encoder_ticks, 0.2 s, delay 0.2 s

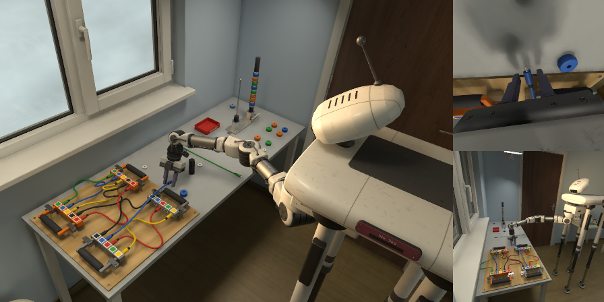R joints 37 85 -100 50 -65 80 87, 881 -63 35, -8 36 -93, -98 -21 0, 34. Torso joints 581. Base. Camera 7 824 1155, 43 -68 -60, -81 -59 7
2472,3018,915,2617,1306,2963,3034,34,581,0,0,2048

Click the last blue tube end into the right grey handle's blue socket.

2472,3018,915,2617,1306,2963,3034,0,581,0,0,2048
